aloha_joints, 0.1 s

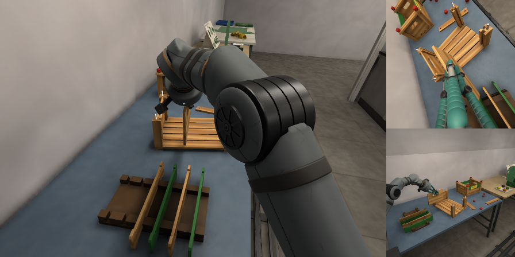R joints -11 61 45 53 -47 51 34, 542 -543 1037, 11 -73 -68, -99 -15 1, 13. Torso joints 683. Base. Camera 394 72 1361, 17 -81 -56, -97 -22 3
[-0.192, 1.073, 0.790, 0.932, -0.814, 0.887, 0.587, 0.11, 0.683, 0.000, 0.000, 0.000]

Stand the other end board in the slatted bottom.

[-0.072, 1.046, 0.782, 0.882, -0.694, 0.875, 0.411, 0.01, 0.683, 0.000, 0.000, 0.000]
